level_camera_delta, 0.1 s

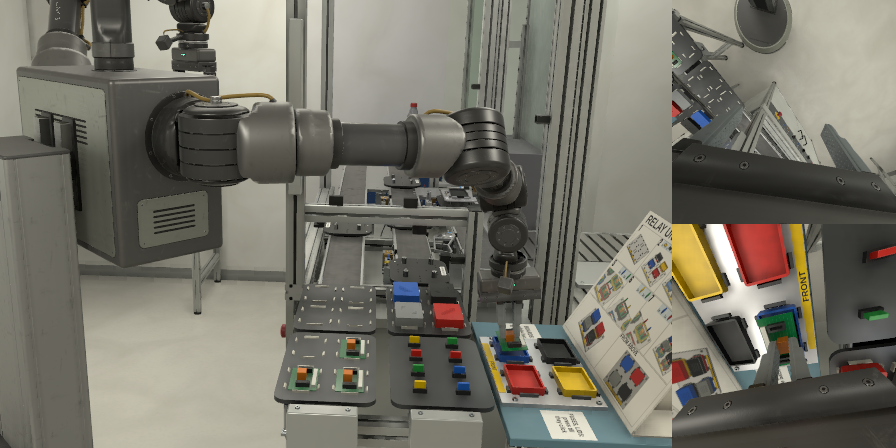R 344 548 1260, 11 99 6, -99 11 5, 15. L -310 161 1585, 0 100 0, -68 0 74, 110. Base. Camera 598, 1 26 97, 100 -2 0

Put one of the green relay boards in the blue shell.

R500506500500500500486 L500500500 B500500500
